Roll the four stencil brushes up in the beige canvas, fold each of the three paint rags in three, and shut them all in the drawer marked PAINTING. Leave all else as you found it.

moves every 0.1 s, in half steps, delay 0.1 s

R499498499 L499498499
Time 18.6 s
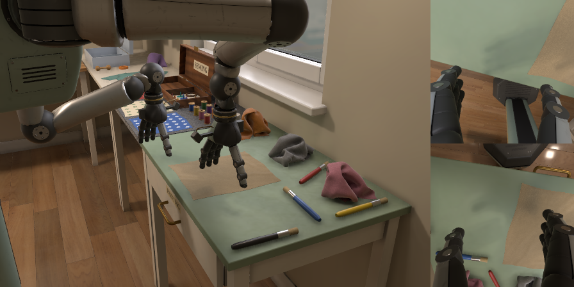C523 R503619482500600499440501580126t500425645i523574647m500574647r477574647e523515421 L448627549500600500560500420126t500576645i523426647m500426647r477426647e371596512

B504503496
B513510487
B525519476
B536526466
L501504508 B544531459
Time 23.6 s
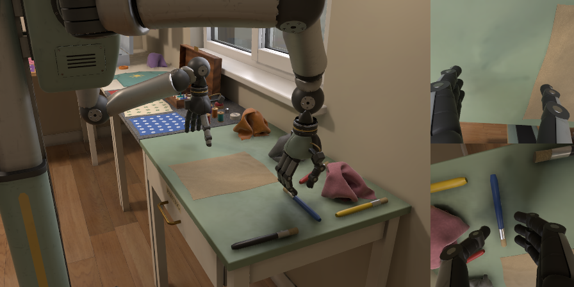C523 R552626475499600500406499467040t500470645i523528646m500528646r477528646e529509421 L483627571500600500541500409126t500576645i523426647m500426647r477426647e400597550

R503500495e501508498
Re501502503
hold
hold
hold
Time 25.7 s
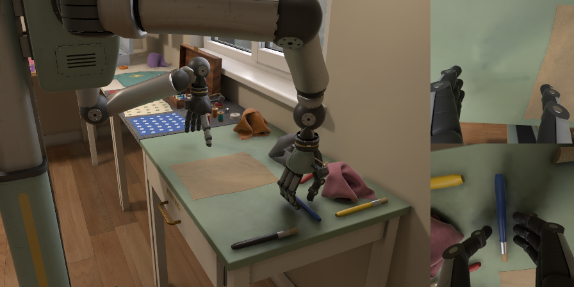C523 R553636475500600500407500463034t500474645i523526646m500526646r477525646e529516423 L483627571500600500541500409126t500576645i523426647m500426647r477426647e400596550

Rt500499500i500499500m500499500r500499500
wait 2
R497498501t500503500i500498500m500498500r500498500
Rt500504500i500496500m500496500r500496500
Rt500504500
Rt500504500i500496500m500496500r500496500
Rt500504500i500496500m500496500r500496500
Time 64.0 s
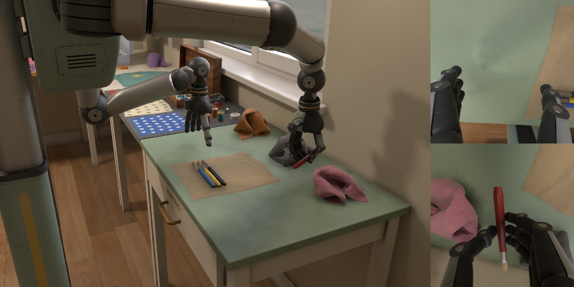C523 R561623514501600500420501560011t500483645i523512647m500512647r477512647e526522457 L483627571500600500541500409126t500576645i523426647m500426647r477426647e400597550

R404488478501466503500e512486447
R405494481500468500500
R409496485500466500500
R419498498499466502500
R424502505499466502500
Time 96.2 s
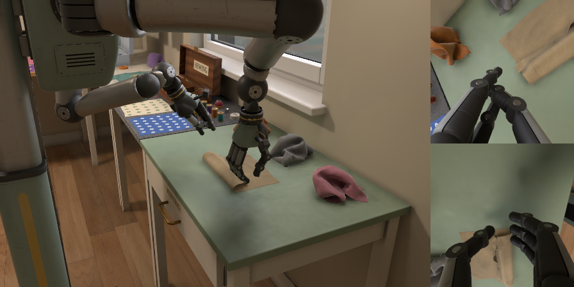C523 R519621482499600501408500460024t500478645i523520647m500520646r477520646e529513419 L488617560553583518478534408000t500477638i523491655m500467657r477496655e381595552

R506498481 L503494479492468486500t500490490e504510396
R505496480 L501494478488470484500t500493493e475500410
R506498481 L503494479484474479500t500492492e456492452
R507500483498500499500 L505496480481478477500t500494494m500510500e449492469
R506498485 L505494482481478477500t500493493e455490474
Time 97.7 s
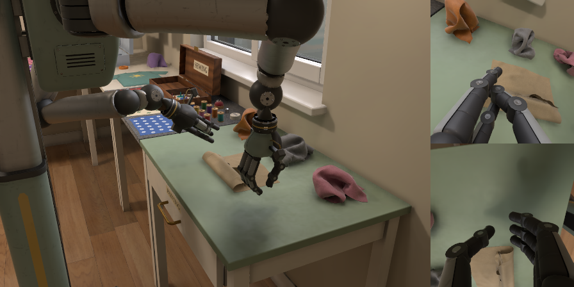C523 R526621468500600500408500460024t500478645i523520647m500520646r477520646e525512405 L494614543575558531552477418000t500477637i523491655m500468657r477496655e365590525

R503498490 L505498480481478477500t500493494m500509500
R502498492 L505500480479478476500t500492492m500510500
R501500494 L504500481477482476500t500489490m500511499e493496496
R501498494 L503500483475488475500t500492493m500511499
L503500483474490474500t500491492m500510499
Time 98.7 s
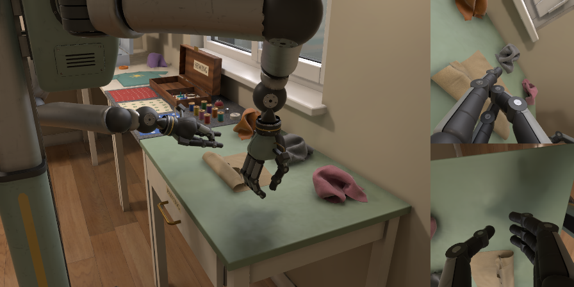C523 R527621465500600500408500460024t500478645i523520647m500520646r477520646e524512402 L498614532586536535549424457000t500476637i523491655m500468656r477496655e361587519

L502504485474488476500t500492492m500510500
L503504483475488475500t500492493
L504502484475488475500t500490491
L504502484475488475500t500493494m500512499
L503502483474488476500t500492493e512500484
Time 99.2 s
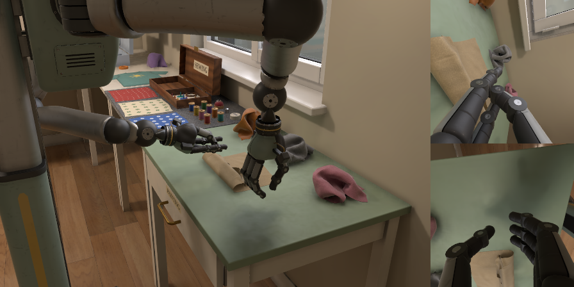C523 R527621465500600500408500460024t500478645i523520647m500520646r477520646e524512402 L499615528590524537532407482000t500476636i523491655m500467657r477496655e361586515

L503502483474490476500t500494495m500511499
L502502488481492480500t500492494m500510499e513502494
L499502493487494486500t500493494e512502495
L499500497t500491493
Lt500493494
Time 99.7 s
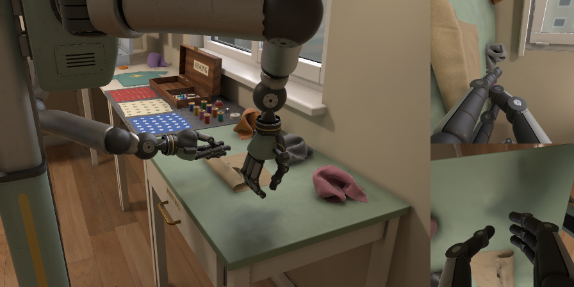C523 R527621465500600500408500460024t500478645i523520647m500520646r477520646e524512402 L501616524590514541514401503000t500476637i523491655m500468656r477496655e364586512

hold
Lt500492493
Lt500494495
L497498501498500499500
Lt500492493
hold
Lt500494494
Lt500492493
Lt500494495
hold
L500502500t500492494m500511499
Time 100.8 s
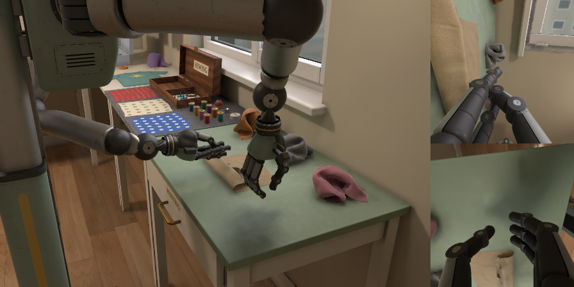C523 R527621465500600500408500460024t500478645i523520647m500520646r477520646e524512402 L501616524590514541513401504000t500476637i523491655m500467656r477496655e364586512

L502506501t500494495
L502512504t500494494
L504516505t500492493e514510512
L506520506t500494494e517512514
L506522506m500511500e516508509
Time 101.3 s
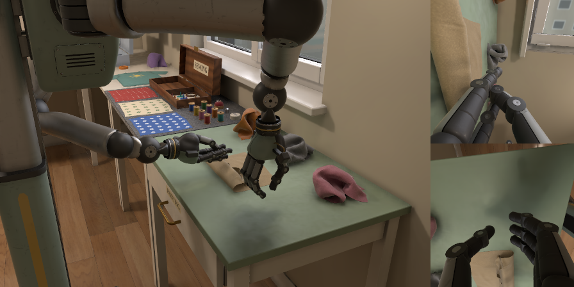C523 R527621465500600500408500460024t500478645i523520647m500520646r477520646e524512402 L502619524590514541513401504000t500475637i523491655m500467656r477496655e365587513

L504516505t500493493e512506502
L503512502t500494494m500511500e511504501
R497498501 L502506501t500492493
L499502502t500494494m500512499
Lt500490493
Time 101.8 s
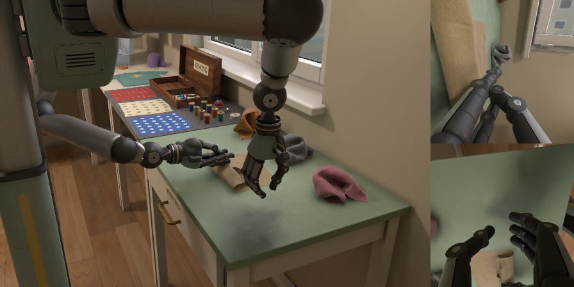C523 R527621465500600500408500460024t500478645i523520647m500520646r477520646e524512402 L504623525590514541513401504000t500476637i523491655m500467657r477496655e368588514

Lt500489493m500513499
Lt500490494m500514499
Lt500488493m500519499
Lt500490493m500521499
Lt500488492m500525498
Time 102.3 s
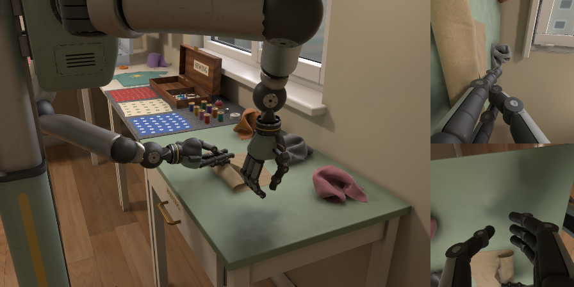C523 R527621465500600500408500460024t500478645i523520647m500520646r477520646e524512402 L504623525590514541513401504000t500474638i523491655m500466657r477496655e368588514

Lt500489492m500528498
Lt500487491m500530497
Lm500533496
Lt500486489m500535496
Lt500487490m500538495
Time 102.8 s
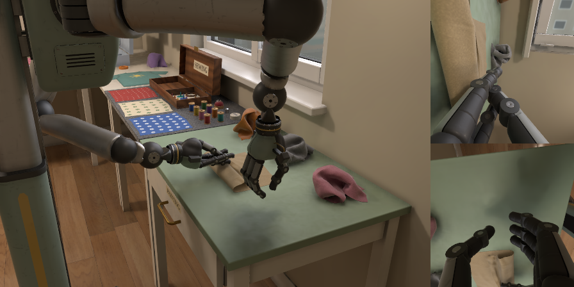C523 R527621465500600500408500460024t500478645i523520647m500520646r477520646e524512402 L504623525590514541513401504000t500475640i523491655m500465658r477496655e368588514

Lm500541494
Lt500484489m500543493
Lt500484489m500530497
L502498501m500528497
L505498503t500486490m500525498
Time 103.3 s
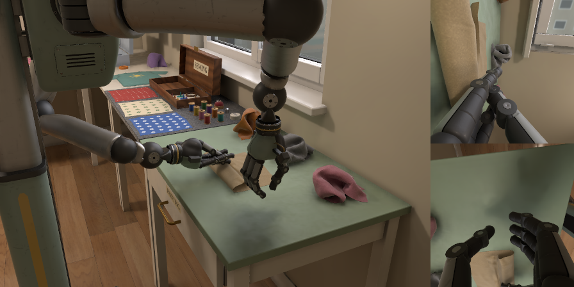C523 R527621465500600500408500460024t500478645i523520647m500520646r477520646e524512402 L504623525590514541513401504000t500477642i523491655m500465658r477496655e368588514

L510498506t500487491m500529497
L514498508m500532496
L516498509
L515500511m500527498e520510514
L516500512m500522499e521512516
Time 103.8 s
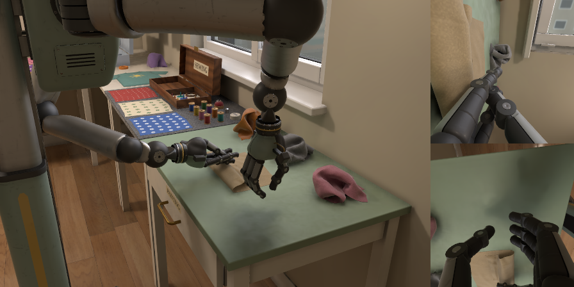C523 R527621465500600500408500460024t500478645i523520647m500520646r477520646e524512402 L507623527590514541513401504000t500475641i523491655m500465658r477496655e371589514

L517498510t500488491m500525498e520508509
L517496507t500489491m500526498
L516498509
L514500508t500489491m500524498
L510498506t500488489m500519499
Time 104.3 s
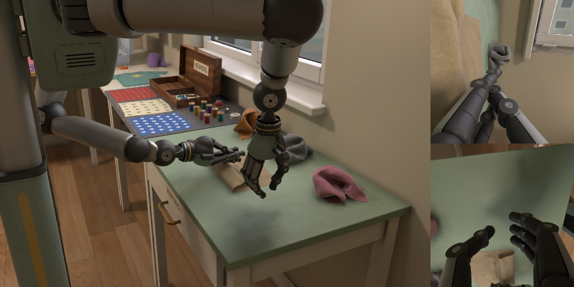C523 R527621465500600500408500460024t500478645i523520647m500520646r477520646e524512402 L513623529590514541513401504000t500476641i523491655m500465658r477496655e376591517

L504498505m500522499
Lt500488488m500519499
Lm500522499
Lm500521498
Lt500485487m500520498
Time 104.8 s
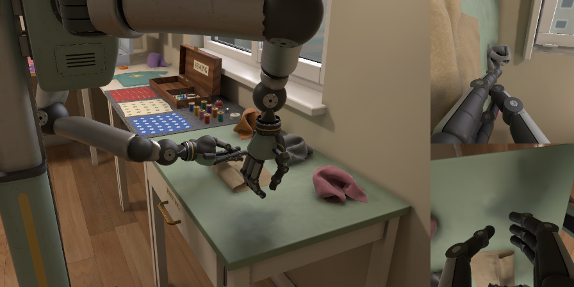C523 R527621465500600500408500460024t500478645i523520647m500520646r477520646e524512402 L514623530590514541513401504000t500479642i523491655m500466658r477495655e377592517

L495490502m500519497
L491476504t500488490m500511498
R498498503 L486464508502500501500t500488489m500516497
R499498506 L484456512502502504500m500516498
R501500510 L488464514510504510500t500491490
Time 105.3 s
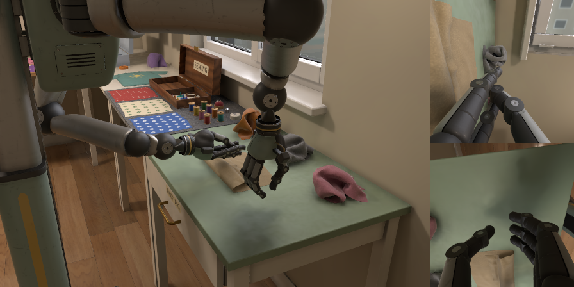C523 R527621465500600500408500460024t500478645i523520647m500520646r477520646e524512402 L512617531590514541514401503000t500476639i523491655m500468657r477495655e375591517

R503500515 L492478514520508518500t500491491m500519498
R505500519 L494490515524512523500m500515499e496508532
R504502521 L496494516526512524500t500491490m500518498e499508534
R504502521 L495496518527512525500t500493491m500514500
R504500521 L495496518526512524500m500517499
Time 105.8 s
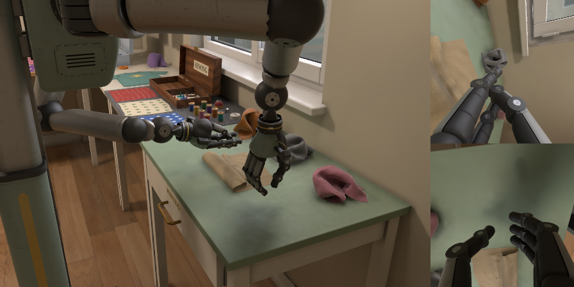C523 R529622470500600500408500460024t500478645i523520647m500520646r477520646e526512406 L510613535590524537532407482000t500477638i523491655m500469657r477495655e371592523

R504500518 L494496515526512524500t500490490m500514500
R505502519 L494494515526510524500m500513499r500501499
R504502521 L496494516526510524500t500490491
R504500521 L496496516525512525500t500489491r500501499
R504500521 L496496516525512525500t500490492r500491502
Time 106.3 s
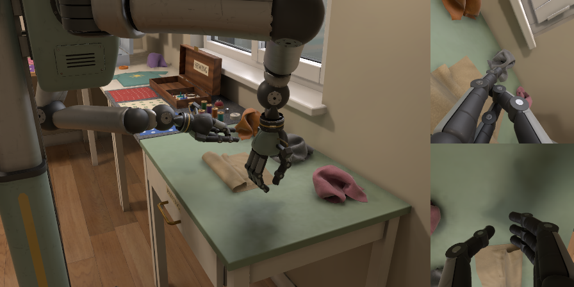C523 R531622475500600500408500460024t500478645i523520647m500520646r477520646e527513411 L509613539587536535549424457000t500479638i523491655m500470657r477501653e372593528

R504500521 L496496516526512524500t500489491m500512498e519506511
R506502522 L497496514526512524500e522506510
R505502519 L497498514525510525500t500490492e523506504
R505500519 L497498514523512524500t500489491m500515498e524504502
R505500519t500499500i500501500m500501500 L497498514524516523500t500492492m500513499
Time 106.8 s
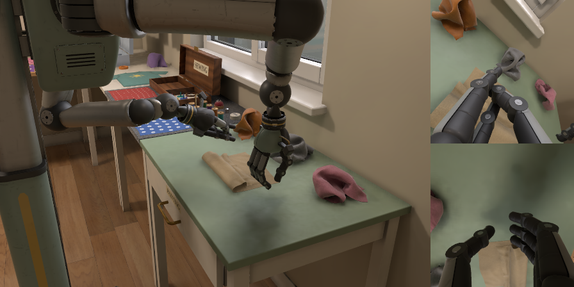C523 R533623480500600500408500460024t500478645i523520647m500520646r477520646e528514417 L509612543581548535558449436000t500478638i523491655m500470657r477496655e377594530

R504500521r500501500 L496498516522520522500t500490491m500516498
R504502521500500500500 L496500516519522523500t500492492m500513500
R504502521t500499500i500501500m500501500r500502500 L498500515517522523500t500490490m500516499
R505500519r500501500 L498500515517522523500m500513500
R505500519499500502500t500498500i500502500m500502500r500501500 L498502515519524523500t500489490
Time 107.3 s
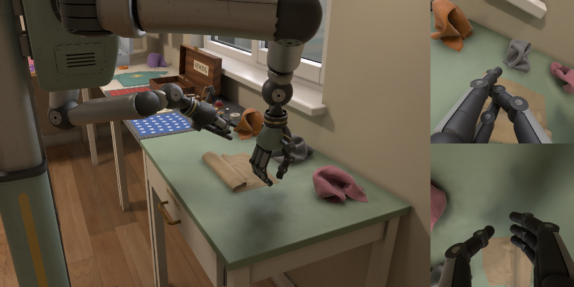C523 R535624486499600500408499460026t500477645i523521647m500521647r477521646e529515422 L508613547575558530552475418000t500479638i523491655m500469657r477496655e381595535

R505500519t500499500i500501500m500501500 L499502513518524522500t500491492m500513499
R504502521t500498500i500502500m500502500r500502500 L499502513518522522500t500490491
R504502521t500499500i500501500m500501500r500501500 L498500515518522522500t500491492m500514498e538504531
R504500518t500498500i500502500m500502500r500502500 L499500513517524523500t500490491e543504538
R505500519499500502500t500499500i500500499m500501500r500501500 L499502513517524523500t500491492
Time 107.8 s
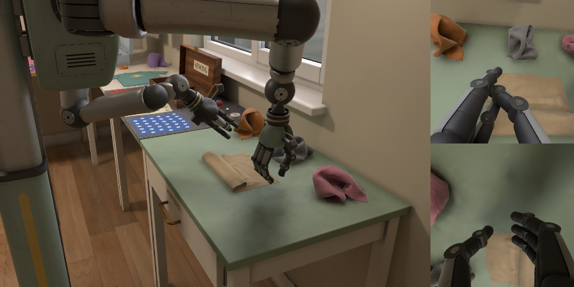C523 R537625491499600499408498460030t500476645i523523647m500523647r477523647e530516428 L508614550568569525535500406000t500479638i523491655m500470657r477496655e388596542

R505500519t500498500i500502500m500502500r500502500 L499502513518524524500t500489491m500515498
R505500519t500499500i500501500m500501500r500501500 L501502514519524523500t500491493m500513498
R505500516t500498500i500502500m500502500r500502500e502498522 L500500512516522521500t500490491m500515498
R504500514m500501500e501496519 L500500509513518517500t500491492m500513499e559484554
R504500514500500500500t500500499i500501500m500499500r500499500 L505498503510516515500t500490491m500517498e563464604
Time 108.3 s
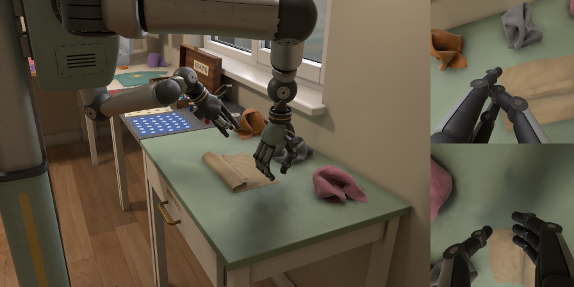C523 R539625495498600499408497460034t500474645i523525647m500525647r477525647e530516434 L509615554558578523512520403000t500478637i523491655m500470656r477496655e401596555

R500500512t500499500i500501500m500501500r500501500 L502500505510514515500m500512500e557448634
R501500510 L494504515510512515500t500492492m500516499
R501500507m500501500 L492500509506508510500m500513499
L496496500t500491492m500514499
Lt500490491m500514498
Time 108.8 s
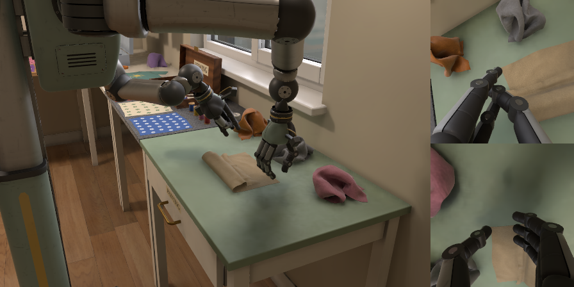C523 R540626498497600498408497460035t500473645i523526647m500526647r477526647e530516437 L509616556552582524499529404000t500478637i523491655m500469657r477496655e413586579

Lt500490492
Lt500489492m500514498
Lt500490493m500515497
Lt500492493m500513499
L498496496t500491492m500513499
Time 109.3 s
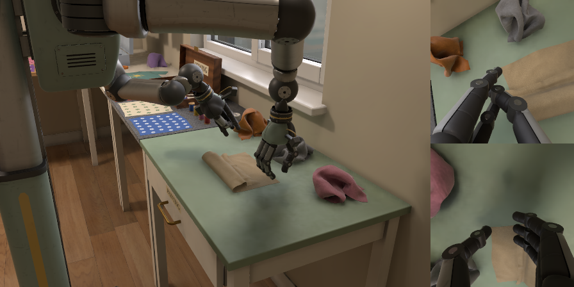C523 R540626498497600499408497460035t500473645i523526647m500526647r477526647e530516437 L509616556552582524499528404000t500477637i523491655m500469656r477496655e413586579

L498494496t500493492m500512500
Lt500492493m500516498
Lt500491492m500513499
Lt500493494m500515498
Lt500495496i500499500r500494501
Lt500504502i500483502m500503500r500477503
Lt500533515i500449498m500480500r500444499
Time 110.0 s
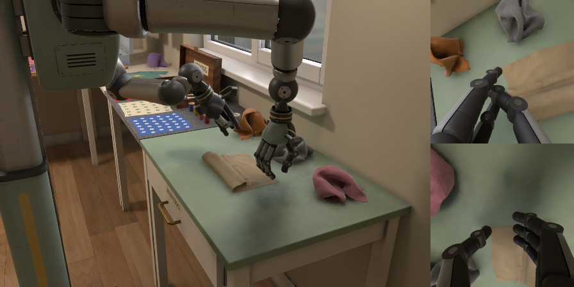C523 R539626498497600499408497460035t500473645i523526647m500526647r477526647e530516437 L509615555552582524499528404000t500477637i523490655m500469656r477496655e414585580

Lt500567518i500423484m500459493r500418485
Lt500594504i500423473m500455488r500419473
Lt500576496m500468490
Lt500548490m500484494
Lt500525491m500495498
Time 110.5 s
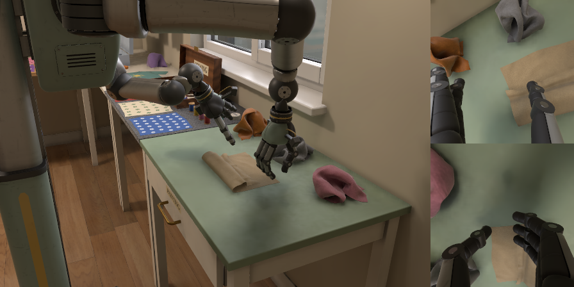C523 R540626498497600499408497460035t500473645i523526647m500526647r477526647e530516437 L509615555552582524499528404120t500562651i523404635m500424647r477405636e414585580

Lt500511495m500501500
L499498497502502501500t500503498i500496497m500504500r500496497e492506493
R498498503 L499498497501506503500t500496499m500507500
R497498505 L500500500500510504500t500491500m500509500
R496500507 L500500500501514507500t500490499m500510499
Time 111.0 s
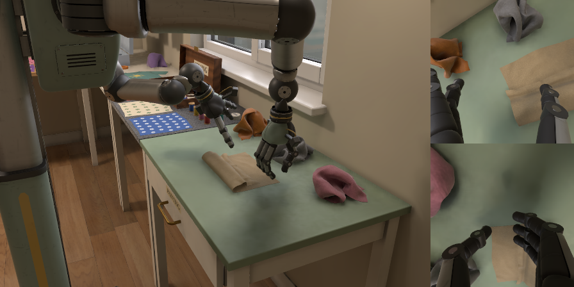C523 R540626499497600499408497460035t500473645i523526647m500526647r477526647e530516437 L509616555551583522496529404126t500574645i523398630m500429647r477398630e412586578

R495500509 L502502501502518508500t500491499m500509499e473528439
R496500511 L503504502501520510500t500492499m500509499
R496500511 L501506503500520509500t500492500m500510500
R496502511 L502504504500518509500t500493500m500511500
R496502511 L502506501500518512500t500493500m500512500
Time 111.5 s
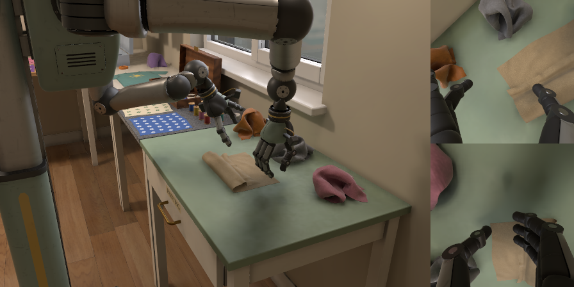C523 R539626501497600499408497460035t500473645i523526647m500526647r477526647e530517440 L510617556547587514477527407099t500561645i523398629m500444647r477398629e406593563

R496500511 L503504502501520510500t500493500m500512500
R496500511 L503504502500520509500t500493500m500512500
R494500510 L503504502500520509500t500492500m500512500
R494500510 L503504502500520512500t500491500m500512500
R496502511 L503504502500520512500t500491500m500512500
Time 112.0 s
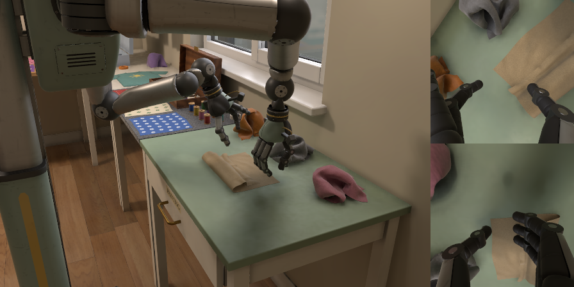C523 R538627505497600499408497460035t500473645i523526647m500526647r477526647e529518443 L511619556540591506457524413072t500551645i523397629m500461647r477398629e408594554

R496502511 L502504504501520510500t500491500m500511500
R496500511 L503504502500520509500t500491500m500505500
R494500510 L503504502500520509500t500491500m500504500
R494500510 L503504502501520510500t500490500
R496500511 L503506502500518512500t500489500m500502500
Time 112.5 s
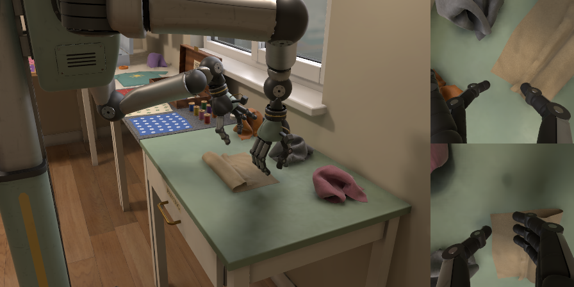C523 R537628508497600499408497460035t500473645i523526647m500526647r477526647e529518446 L513621557531595499439519423049t500539645i523397629m500472647r477398629e413594551

R496502511 L503506502500518512500t500499500m500502500
R496502511 L503508502500520509500t500497499i500502502m500507498r500502502
R495502513 L504508500498522508500t500498500i500500499m500501500r500500499
R495504513 L507510499498520508500t500495500m500499500r500500499
R495506513 L507512499496520507500t500495500r500499499
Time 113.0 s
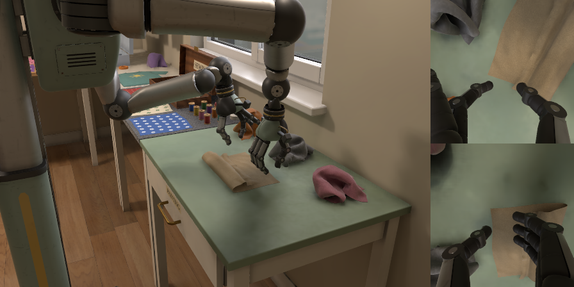C523 R537629511497600499408497460035t500473645i523526647m500526647r477526647e528519449 L514624557521598494424512436039t500533645i523398630m500477646r477399630e419593549

R495506513 L507516499494520506500t500499500i500498498m500501500
R493506512 L508516498493520505500t500496499i500498498m500506499r500501501
R493508512 L508516498493520505500t500498500i500496497m500499500r500500501
R495510513 L508518498494522506500
R495510513 L507520499495520504500
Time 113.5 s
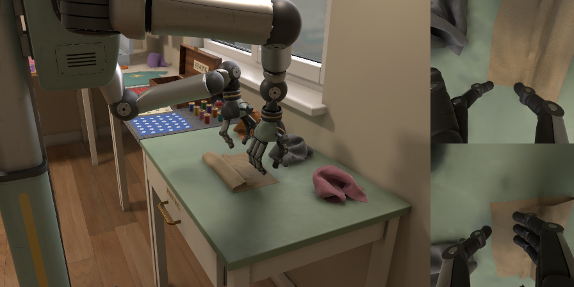C523 R536631515497600499408497460035t500473645i523526647m500526647r477526647e527521453 L516628557513598484413504452034t500528645i523400632m500477646r477398629e425591544

R496510507 L503518499
R497510501 L500516500499502502500
L498510499
hold
R498498499501500503500
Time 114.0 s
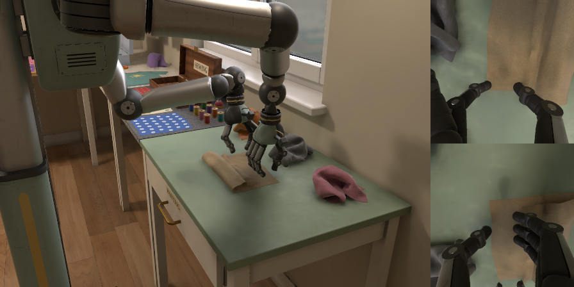C523 R535634516497600499408497460035t500473645i523526647m500526647r477526647e526523455 L518633556510598482409501458036t500528645i523397629m500474646r477397629e428590541

hold
R497500501500500500500
hold
R498498499
L497498501
hold
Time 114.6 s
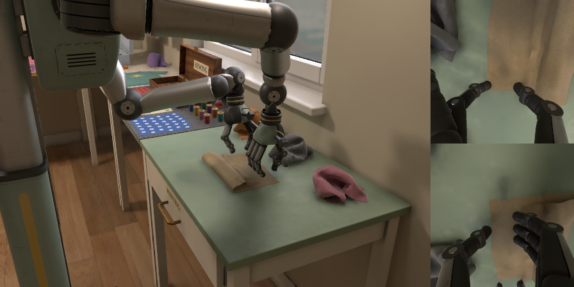C523 R535634516497600499408496460035t500473645i523526647m500526647r477526647e526523455 L517633557510598482409501458036t500528645i523397629m500474646r477397629e428590541

hold
Rr500499500
R496500500 L498502499
R494502499t500501500i500499500m500499500r500498500 L498504499
R492504498r500499500 L498504499
R493504496 L498504499
Rm500499500 L498504499
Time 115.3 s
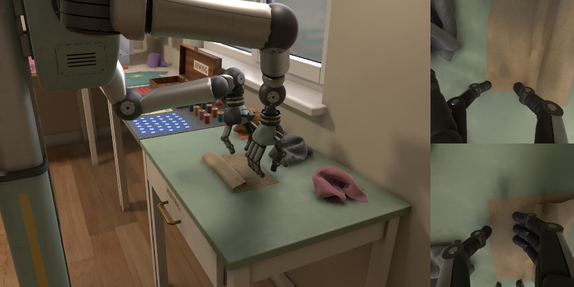C523 R535634516497600499408496460035t500473645i523525647m500525647r477525647e526524455 L517634557510598482409501458036t500528645i523397629m500474646r477397629e428590541

Le509498505
Rt500501500m500499500r500499500
R498500499t500503500i500499500m500499500 L500500500e510496506
R495504497t500501500i500499500 L498506499e509496500
R495508497 L498508499e506496497
